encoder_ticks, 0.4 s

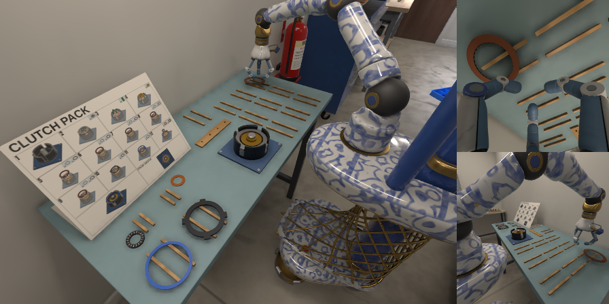R joints 37 51 30 68 -20 70 -129, 593 -188 72, -4 8 -100, -51 86 8, 40, tips 0 -28 133, 25 14 133, -24 14 132. Torso joints 521. Base. Camera 82 780 604, 42 -59 -69, -81 -58 0
2467,2628,2384,2823,1817,2840,575,40,0,-28,133,25,14,133,-24,14,132,521,0,0,2048

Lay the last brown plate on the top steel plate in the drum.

2462,2726,2396,2693,1774,2891,401,41,0,-28,133,26,14,133,-24,14,132,521,0,0,2048
